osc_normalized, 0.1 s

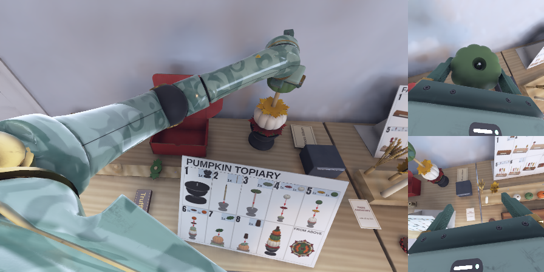R 599 -346 1209, 53 36 -76, 57 -82 0, 110. L 710 125 1107, 73 0 -69, 1 -100 0, 96. Base. Head 33 50. Camera 100 42 1476, 54 35 -77, 54 -84 0

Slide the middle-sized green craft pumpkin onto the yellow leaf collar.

[0.000, 0.000, 0.000, 0.000, 0.000, 0.000, -0.99, 0.000, 0.000, -0.103, 0.000, 0.000, 0.000, -0.56, 0.000, 0.000, 0.000, 0.000, 0.000]
